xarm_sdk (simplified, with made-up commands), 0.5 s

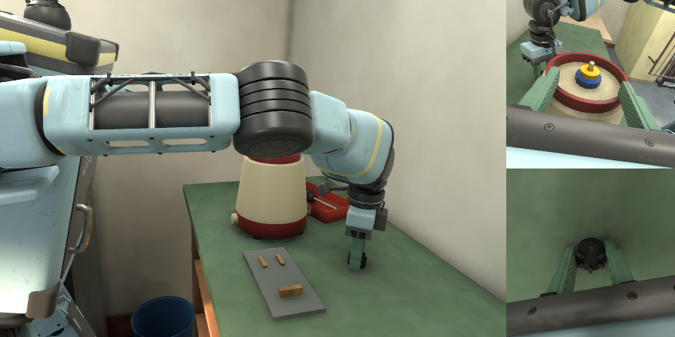R 598 -165 13, 0 0 -100, 61 80 0, 35. L 483 85 205, -7 -99 -15, -100 8 0, 75. Base. Camera 221 -726 399, 25 92 -30, 97 -25 3
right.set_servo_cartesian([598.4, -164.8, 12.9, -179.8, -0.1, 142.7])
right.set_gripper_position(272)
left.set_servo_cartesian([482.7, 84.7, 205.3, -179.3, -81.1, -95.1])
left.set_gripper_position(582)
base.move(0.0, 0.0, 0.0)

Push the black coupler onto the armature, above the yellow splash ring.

right.set_servo_cartesian([598.9, -164.3, 97.9, -179.9, 0.0, 147.9])
right.set_gripper_position(199)
left.set_servo_cartesian([482.7, 84.5, 196.0, -177.3, -79.8, -97.2])
left.set_gripper_position(583)
base.move(0.0, 0.1, 0.0)
